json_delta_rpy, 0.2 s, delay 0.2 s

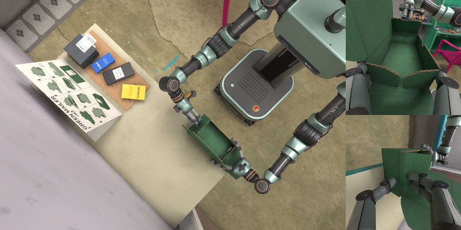R 612 -108 936, 6 80 -59, -9 60 80, 28, tips 0 -25 146, 12 19 145, -12 22 146. L 608 94 894, 1 -96 -27, -100 -3 5, 123, tips 0 69 147, 12 -71 147, -12 -71 147. Base. Camera 793 -78 2337, -9 -9 -99, -72 70 0

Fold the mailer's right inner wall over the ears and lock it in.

{"right": {"rotation": {"roll": -0.4, "pitch": 0.0, "yaw": -0.2}, "grip": 0.27, "index": {"index_x": 0.0, "index_y": 2.6, "index_z": 1.3}}, "left": {"grip": 0.86}}
